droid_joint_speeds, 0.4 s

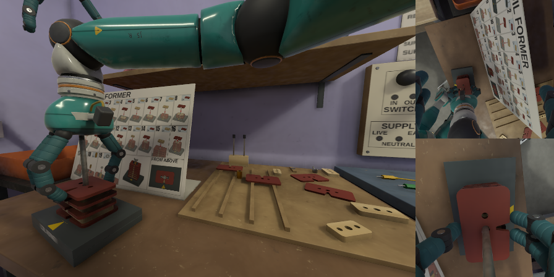R joints 126 8 -77 67 -84 88 116, 436 198 79, -3 2 -100, -86 52 4, 56, tips 0 -36 145, 12 37 146, -12 38 146. L joints 152 72 -89 67 -68 109 -10, 563 292 400, 14 -5 -99, 75 -64 14, 126, tips 0 75 145, 12 -74 147, -12 -74 147. Torso joints 357. Base. Head -3 6. Camera 184 -5 183, 99 -6 -10, -6 -100 0

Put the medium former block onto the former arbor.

[0.00, 0.00, 0.00, 0.00, 0.00, 0.00, 0.00, 0.46, 0.000, -0.013, 0.000, 0.000, 0.005, 0.000, 0.000, 0.006, 0.000, 0.00, 0.00, 0.00, 0.00, 0.00, 0.00, 0.00, 0.00, 0.000, 0.000, 0.000, 0.000, 0.000, 0.000, 0.000, 0.000, 0.000, 0.000, 0.000, 0.000, 0.000, 0.00, 0.00]
